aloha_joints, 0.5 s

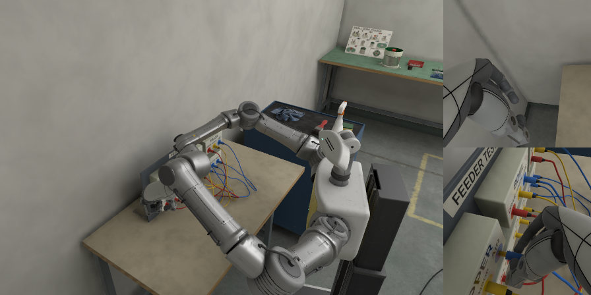R joints 106 39 -97 74 -94 92 -1, 722 -124 199, 57 9 -82, -34 -88 -34, 2, tips 18 38 122, 19 63 124, 7 48 67, -11 47 60. L joints 115 87 -80 87 -84 83 -134, 602 350 462, 5 -17 -98, -96 -29 0, 10, tips 17 -32 122, 18 -70 124, 7 -47 80, -11 -43 71. Torso joints 654. Base. Camera 245 1027 1171, 20 -81 -54, -97 -24 1
[2.009, 1.524, -1.402, 1.525, -1.464, 1.448, -2.335, 0.10, 0.017, -0.032, 0.122, 0.018, -0.070, 0.124, 0.007, -0.047, 0.080, -0.011, -0.043, 0.071, 1.846, 0.680, -1.691, 1.290, -1.634, 1.607, -0.016, 0.02, 0.018, 0.038, 0.122, 0.019, 0.063, 0.124, 0.007, 0.048, 0.067, -0.011, 0.047, 0.060, 0.654, 0.000, 0.000, 0.000]

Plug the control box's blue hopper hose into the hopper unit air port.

[2.008, 1.520, -1.403, 1.521, -1.465, 1.447, -2.336, 0.10, 0.016, -0.032, 0.122, 0.018, -0.069, 0.124, 0.007, -0.047, 0.081, -0.011, -0.044, 0.072, 1.836, 0.670, -1.693, 1.238, -1.641, 1.596, -0.058, 0.00, 0.019, 0.059, 0.113, 0.023, 0.043, 0.112, 0.007, 0.048, 0.069, -0.011, 0.046, 0.061, 0.654, 0.000, 0.000, 0.000]
